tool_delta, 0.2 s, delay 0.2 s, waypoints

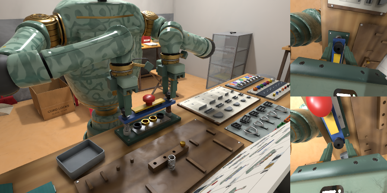R -72 285 518, 0 100 1, 50 1 -87, 39. L 85 286 637, 0 100 0, 52 0 -86, 36. Base. Camera 1199, -1 43 90, 100 2 0

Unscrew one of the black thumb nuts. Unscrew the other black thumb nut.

R499499501500500488461 L500500500500500488464 B500500500
